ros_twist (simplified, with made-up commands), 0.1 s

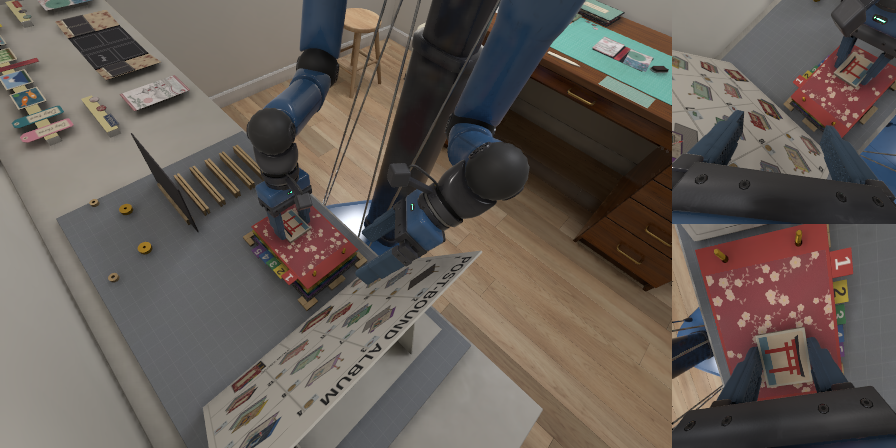R 414 63 77, 0 21 -98, 100 0 0, 55. L 399 253 197, 56 -32 -76, -76 -56 -32, 94. Base. Camera 651 390 670, -43 -37 -82, -74 67 8

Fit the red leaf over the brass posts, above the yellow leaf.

right_twist: {linear: {x: 0.000, y: 0.000, z: -0.012}, angular: {x: 0.00, y: 0.00, z: 0.00}}
right_gripper: {position: 0.049}
left_twist: {linear: {x: 0.000, y: 0.000, z: 0.000}, angular: {x: 0.00, y: 0.00, z: 0.00}}
left_gripper: {position: 0.094}
cmd_vel: {linear: {x: 0.000, y: 0.000}, angular: {z: 0.00}}
